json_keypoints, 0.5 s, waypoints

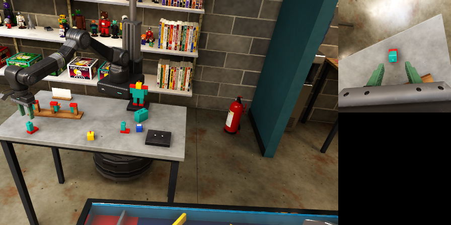R 781 -135 106, 0 0 -100, -9 -100 0, 49. Base. Camera 1576 818 852, -81 -22 -54, -31 95 8
{"arm": {"points": [781.2, -135.1, 225.7, 784.6, -100.7, 105.7, 778.2, -169.8, 105.7]}, "base": [0.0, 0.0, 0.000]}

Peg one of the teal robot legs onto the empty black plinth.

{"arm": {"points": [786.9, -132.2, 154.2, 791.0, -97.7, 34.2, 783.0, -166.7, 34.2]}, "base": [0.0, -0.1, 0.000]}
